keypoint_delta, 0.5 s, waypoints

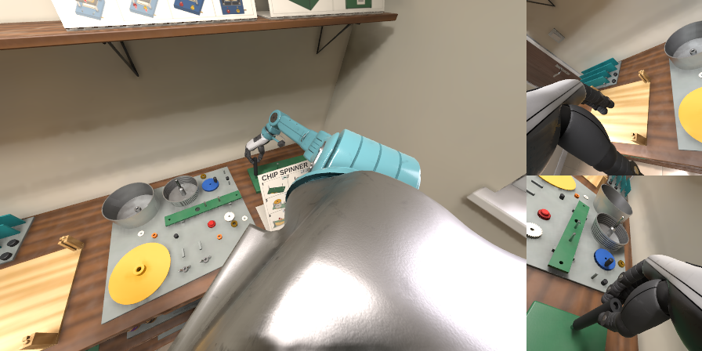R -37 562 617, 0 100 0, -100 0 -4, 10, tips 15 34 124, 24 59 126, 6 59 125. L -466 369 -4, 0 100 0, 88 0 -47, 96, tips 15 12 123, 21 -106 124, 4 -106 125. Base. Head -62 47. Camera 714, 0 73 68, 100 0 0

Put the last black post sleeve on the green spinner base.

R500528499490500501510500502t500513496i498490497m500494498 L500500500 B500500500
